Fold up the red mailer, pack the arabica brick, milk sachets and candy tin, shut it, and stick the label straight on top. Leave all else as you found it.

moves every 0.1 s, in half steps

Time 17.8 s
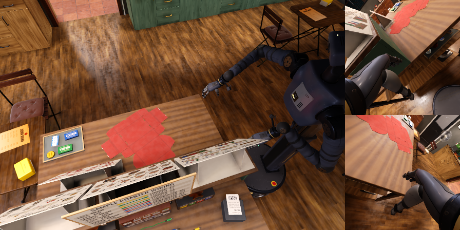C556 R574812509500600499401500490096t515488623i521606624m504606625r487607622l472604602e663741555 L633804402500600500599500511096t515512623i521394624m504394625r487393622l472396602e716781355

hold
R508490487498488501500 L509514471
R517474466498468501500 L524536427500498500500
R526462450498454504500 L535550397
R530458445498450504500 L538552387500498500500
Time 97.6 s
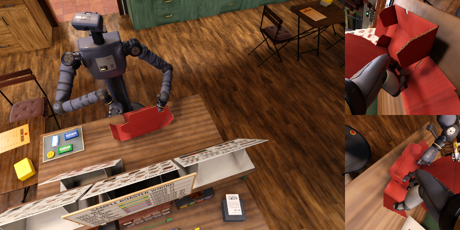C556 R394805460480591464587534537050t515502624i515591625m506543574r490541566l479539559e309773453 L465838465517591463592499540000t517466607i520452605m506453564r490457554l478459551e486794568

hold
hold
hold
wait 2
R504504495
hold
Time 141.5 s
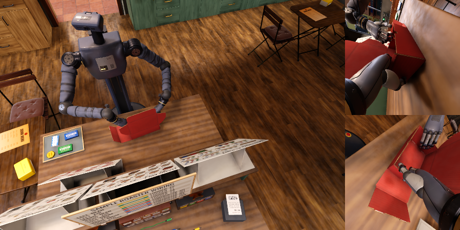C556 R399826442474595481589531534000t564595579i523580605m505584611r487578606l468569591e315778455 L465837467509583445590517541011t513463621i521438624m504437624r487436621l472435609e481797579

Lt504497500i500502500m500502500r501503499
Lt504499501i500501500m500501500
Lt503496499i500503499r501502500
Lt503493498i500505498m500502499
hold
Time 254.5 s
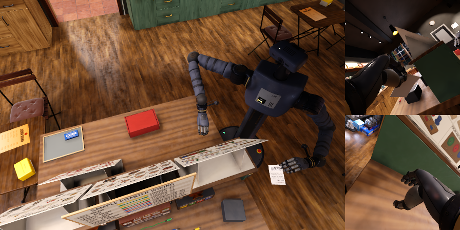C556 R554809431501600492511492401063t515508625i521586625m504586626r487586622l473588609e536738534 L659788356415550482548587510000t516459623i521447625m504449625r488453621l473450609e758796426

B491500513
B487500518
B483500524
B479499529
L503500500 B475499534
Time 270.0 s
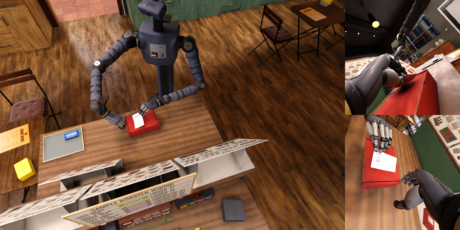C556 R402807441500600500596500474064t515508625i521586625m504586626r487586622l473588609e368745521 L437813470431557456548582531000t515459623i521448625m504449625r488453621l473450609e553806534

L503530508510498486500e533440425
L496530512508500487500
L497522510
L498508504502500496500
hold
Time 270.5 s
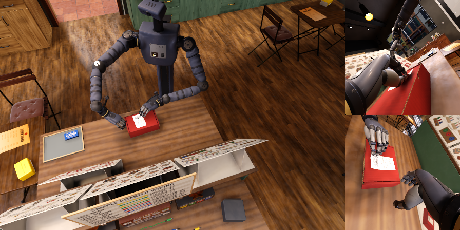C556 R402807441500600500596500474064t515508625i521586625m504586626r487586622l473588609e368745521 L437819472436564458554577535000t515459623i521448625m504449625r488453621l473450609e557797523

L498500501
Ri500499500m500499500r500499500l500502499
R520502508500498503500t500504500i500495500m500495500r500496500l500497500 L500500500500504500500
R554508518500494507500 L500498500500508500500
R578510523501492509500t500502500i500499500m500499500l500496500 L500498500500508500500
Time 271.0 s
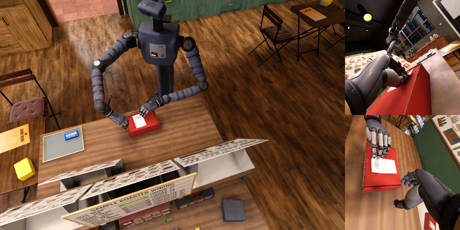C556 R409808443497600500597503476056t516511625i521582625m504582626r487583622l473586609e368745521 L437819472435564460555577533000t515459623i521448625m504449625r488453621l473450609e557797523

R582512525503492510500t500506500i500497500m500499500e511486492 L499498498500510500500
R576514525500494510500t500501500i500499500e514486488
R566518524500494507500t500505500i500496500m500497500e513492491
R548526523501496504500t499499500i500501500m500499500 L500500500
R530530515
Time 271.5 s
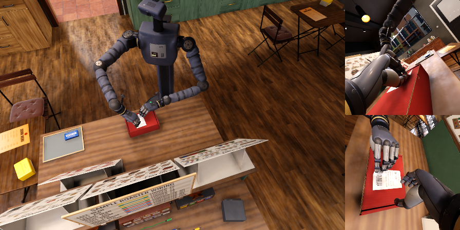C556 R426813449489599500598510481052t515514625i521580625m504581626r487582622l473584609e371743518 L437819471433564463556577531000t515459623i521447625m504449625r488453621l473450609e557797523

R517526510
R509518509t500499500
R503508505
R501502502
hold
hold
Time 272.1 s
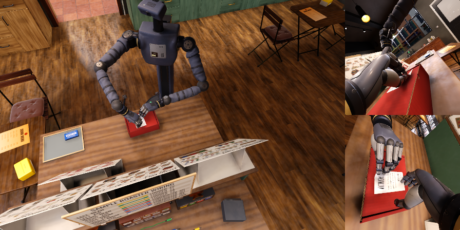C556 R428816451490599500598510481054t515513625i521581625m504581626r487582622l473584609e371745518 L437818471433564463556577531000t515459623i521447625m504449625r488453621l473450609e557797523

L503500500
L504500502
L506500501
L506500501
L506500501
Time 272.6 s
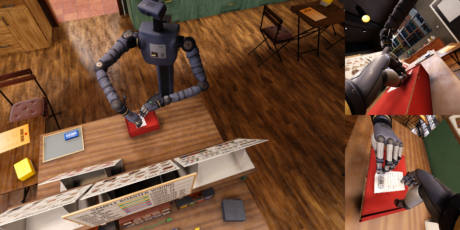C556 R428816450490599500598510481054t515513625i521581625m504581626r487582622l473584609e371745518 L437819472433564463556577531000t515459623i521447625m504449625r488453621l473450609e558797524

hold
hold
hold
R500512500 L498500501500498500500t500484494i499510496m500506497r500501499
R501524502 L498500501500496500500t501476489i499515493m501508496r501502499
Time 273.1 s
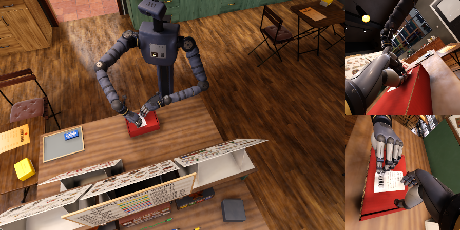C556 R428817450490599500598510481054t515513625i521581625m504581626r487582622l473584609e371746518 L438819472433564462556577532000t515459623i521447625m504449625r488453621l473450609e558797524

R501530502 L497500502500494500500m501509496
R501526502 Lt502475488l500501500
R498518501 L497500502500498500500i496513494m500510495
Rm499502501 Lr500502499
Rm499503501
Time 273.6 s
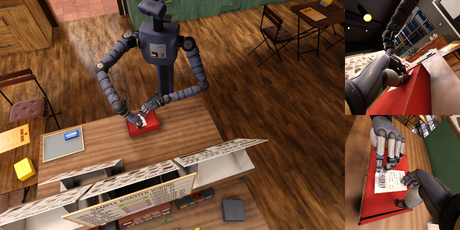C556 R428820451491600500598509481052t515513625i521580625m504579625r487582622l473584609e372748518 L438819472435564460555577533000t515458623i522448625m503449625r488453621l473451609e558797523

Ri500503501 Li497514493m502509495
Rm500504501
Li499516493r500503499
Ri500504501m500505501 Lt503481492i502514494m500508496r500502499
L499498498t501493498i502505499m499503499r500501500
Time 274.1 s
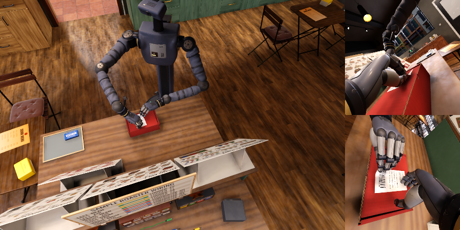C556 R428820451491600500598508481052t515513625i521580625m504580625r487582622l473584609e372748518 L437819472435564460555577533000t514458623i519448624m505449625r488454621l473451609e558797523

L500494497t500501500i499499500m499499500r500499500l500499500
R498518501i500505500m500504500 L499492496t500502500i500497500m500498500r500497500l500497500
L501494494t500502500i499496500m500496500r500495500l500496500
Lt501503499i499495500m500495500r500495500l499495500
Lt501507500i501493501m500490500r500491500l499486500
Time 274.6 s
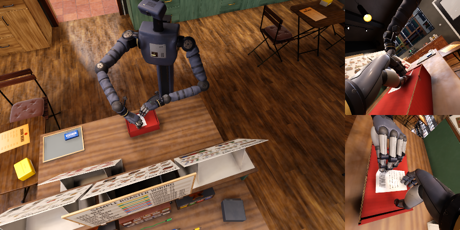C556 R428820451492600500598508481054t515513625i521580625m504582625r487582622l473584609e372749518 L437817472435564460555577533003t513463624i518444625m504445626r488450620l473448609e558796522

Ri499505501 Lt502509500i502494501r500492500l500488500
Lt502508500r500491501
Ri499506501 Lt502506500i502498500r500493501l501496500
Lr500495501
Rm500501501 L500502497t501501500i501499500l500499500
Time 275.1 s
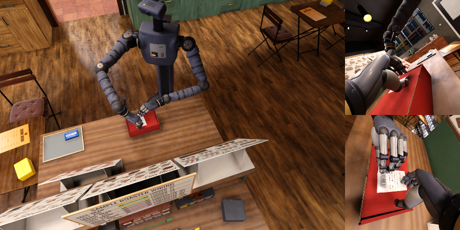C556 R428820451492600500598508481054t515513625i521580626m504583625r487582622l473584609e372749518 L437817472435564460555577533021t516474624i521438625m504437626r488438621l473435609e558796522

Ri500507500m500500501 L502504496t500499500
hold
Lt500498501
Ri500508500m500499501 Lt500498501
L499502496
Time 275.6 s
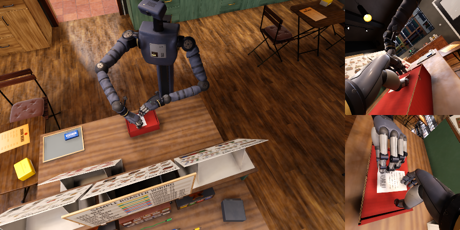C556 R428820451492600499598508481054t515513625i521580625m504583625r487582622l473584609e372749518 L438817472435564460555577533019t516472625i521438625m504437626r488437621l473435609e558796522

L497502500t499498500
Ri501508500 L493502510
Rm499499501 L492502520
L492502523
L491502521
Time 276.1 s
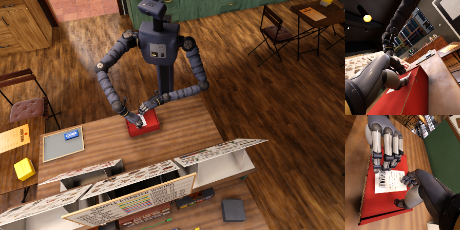C556 R428820451492600499598508481055t515513625i521582625m504583625r487582622l473584609e372749518 L437818475435564460555577533018t515470625i521438625m504437626r488437621l473435609e558796523

Rm499498501 L489502523
L494500526e502498499
L503492535e512494499
Rm500498500 L515482538e526488502
Ri500505500 L530470535e537478501
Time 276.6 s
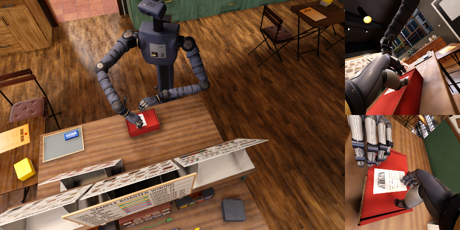C556 R429820451492600499598508481055t515513625i521583625m504582625r487582622l473584609e372749518 L436816484435564460555577533017t515470625i521438625m504437626r488437621l473435609e560795523

L547458528e552466500
Ri500504500 L561452520500498500500e564458504
L575456508502496499500
Ri500503501 L586468498503494498500
L594476490503490498500
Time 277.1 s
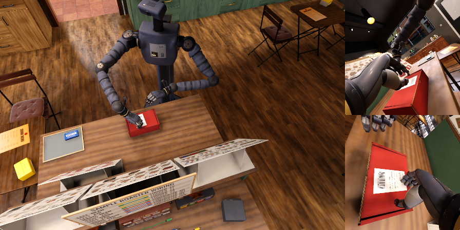C556 R428820451492600499598508481054t515513625i521583625m504581625r487582622l473584609e372749518 L454804489437565458555576535017t515470625i521438625m504437626r488437621l473435609e578784526

Ri500502501 L598484489503490498500e577450546
Rm500501500 L598486487503490498500e575444550
L600486486503488498500e570438554
Ri499502500 L600486486502488496500e565434557
L600488486502488496500e558428557
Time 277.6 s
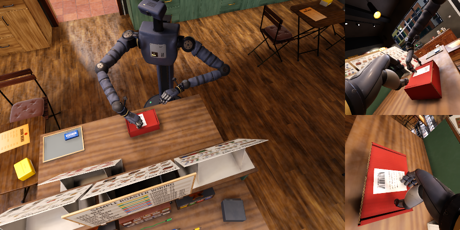C556 R429820451492600500598508481054t515513625i521583626m504581625r487582622l473584609e372749518 L481800486443568454552574543017t515470625i521438625m504437626r488437621l473435609e597769540

Ri499501500 L600488486503488498500e551422555
L600486486503488498500
L594486487502490496500
L584488487500490497500
Ri500501500 L568492489502492499500
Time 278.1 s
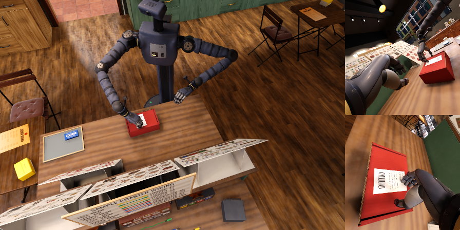C556 R429820451492600500598508481054t515513625i521582625m504581625r487582622l473584609e372749518 L507796483450570449550572549017t515470625i521438625m504437626r488437621l473435609e608747552

L545496490503494500500
Ri500500501 L524498493
Ri500500501 L509500496
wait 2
Ri500499500
hold
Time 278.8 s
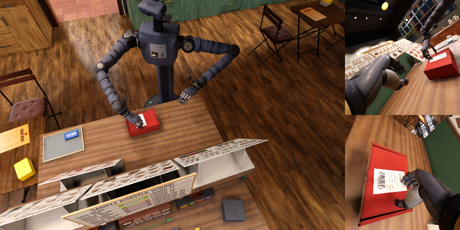C556 R429820451492600500598508481054t515513625i521582625m504581625r487582622l473584609e372749518 L514795483451570449548571551017t515470625i521438625m504437626r488437621l473435609e609740555

hold
L498502497
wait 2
Rm500501500
hold
R494508502 L498500497t500506500i500493500m500493500r500492500l500493500
R496490501 Lt500515500i500484500m500485500r500487500l500486500
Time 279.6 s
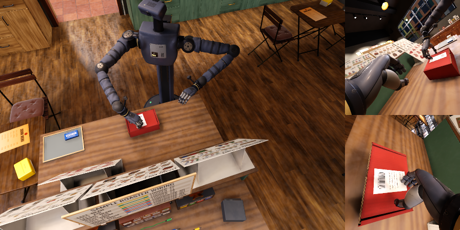C556 R428820451491600500598509481055t515513625i521583625m504582625r487582622l473584609e372749518 L514795482451570449548571551023t515472625i521434626m504434626r488433622l473431609e609740555

R493480510501502504500i500498500 Lt500520500i500480500m500485500r500480500l499482500
R490478531e470472516 Li500485500m500486500l500487500
R486490546e461478525 Lm500491500
R487504541i500501500e471492521 Lr500497500l500497500
R491518526e482504515 Li500499500l500498500
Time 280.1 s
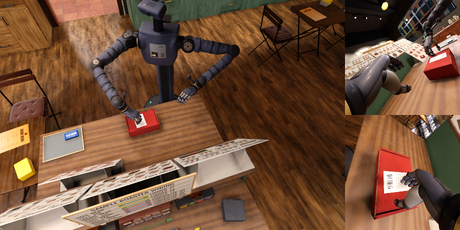C556 R426817458490599500597510480054t515513625i521581625m504582625r487582622l473584609e365744523 L513795482451570449548571551059t515490625i521416626m504417626r488416622l473415609e609740555

R494532512e495510506 Lr500499500
R498532504e501512502
Re505510497
hold
hold
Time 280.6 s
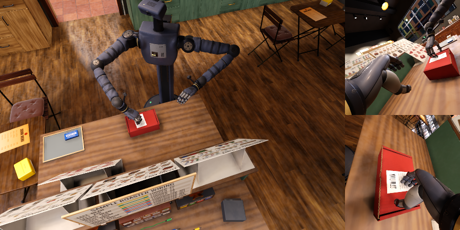C556 R426821460491600499598509480053t515513625i521580625m504581625r487582622l473584609e364746524 L513795482451570449548571551060t515491625i521416626m504416626r488415622l472413609e609740555

hold
Rm500501501
R497508502i500503501
R497490502
R495476511
R489472530
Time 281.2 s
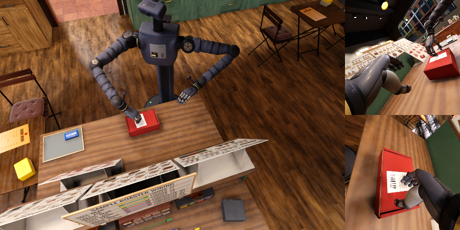C556 R425818461490599500598510480055t515513625i521583626m504582626r487582622l473584609e363744524 L513796482451570449548571551060t515491625i521416626m504416626r488415622l472413609e609740555

R485484545i500499500
R488504538
R493522522 L500500500
R497536510
R498534504e503510498
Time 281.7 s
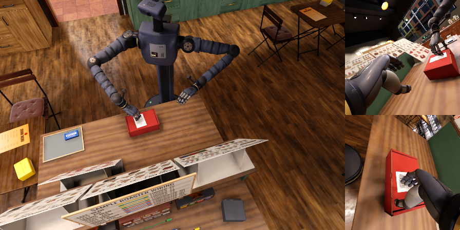C556 R423821468490600500598510480053t515513625i521581626m504581625r487582622l473584609e358744529 L513795482451570449548571551060t515491625i521416626m504416626r488415622l472413609e609740555

R498518501
Ri500501500m500501500
hold
Ri500502500
hold
R496506501
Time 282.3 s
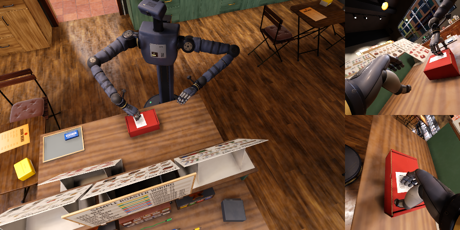C556 R423821468491600499598508480053t515513625i521580625m504581625r487582622l473584609e358744529 L514795482451570449548571551060t515491625i521416626m504416626r488415622l472413609e609740555

R496488501
R498464497m500501500
R503438490
R499436496499506498500i500499500m500499500
R491452511497516492500m500499500
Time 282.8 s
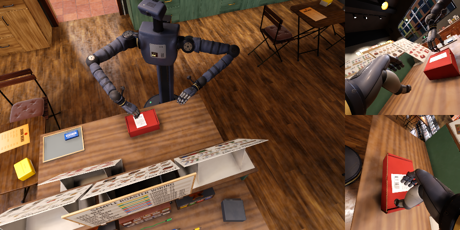C556 R422811467490600500597509479055t515513625i521582625m504582625r487582622l473584609e356740530 L514795482451570449548571551060t515491625i521416626m504416626r488415622l472413609e609740555

R480470527495526489500e457478547
R472482540492530486500
R470486544491532484500
R471488545491534484500
R472488544492534486500
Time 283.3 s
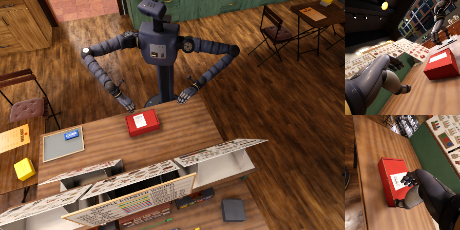C556 R416805477502600494588495453054t515513625i521581625m504581625r487582622l473584609e344737547 L513795482451570449548571551060t515491625i521416626m504416626r488415622l472413609e609740555

R474488546492534486500
R472488547492532486500
R471488545491532484500
R474488543492532486500
R477490541494528487500
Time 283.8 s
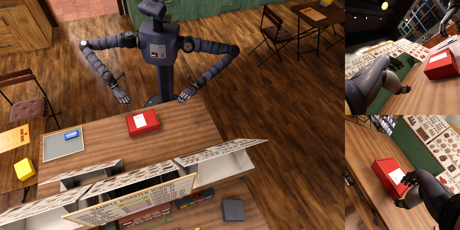C556 R409802488512598484568480430054t515513625i521581625m504581625r487582622l473584609e335737570 L513795482451570449548571551060t515491625i521416626m504416626r488415622l472413609e609740555

R483492532495522489500
R488494521497516492500
R493496510499508496500
hold
R500502500500500500500
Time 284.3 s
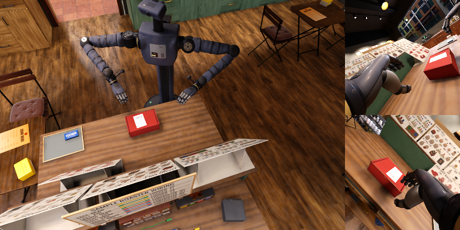C556 R406800493516597479558474423054t515513625i521581625m504581625r487582622l473584609e334738580 L513795482451570449548571551060t515491625i521416626m504416626r488415622l472413609e609740555

hold
hold
hold
hold
L501498502
L501498504
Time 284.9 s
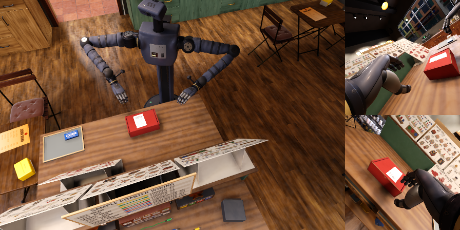C556 R406800493516597479558474423054t515513625i521581625m504581625r487582622l473584609e334738580 L514795482451570449548571551060t515491625i521416626m504416626r488415622l472413609e609740555

hold
hold
hold
hold
hold
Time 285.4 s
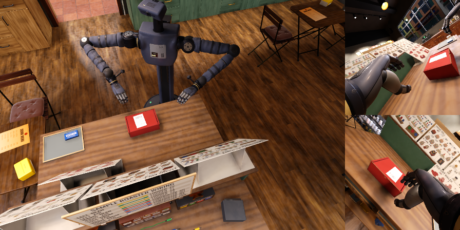C556 R406800493516597479558474423054t515513625i521581625m504581625r487582622l473584609e334738580 L514795483451570449548571551060t515491625i521416626m504416626r488415622l472413609e609740555

hold
hold
hold
hold
hold
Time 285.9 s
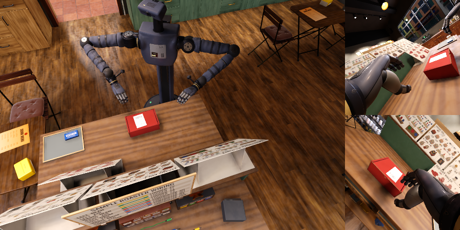C556 R406800493516597479558474423054t515513625i521581625m504581625r487582622l473584609e334738580 L514795483451570449548571551060t515491625i521416626m504416626r488415622l472413609e609740555

done
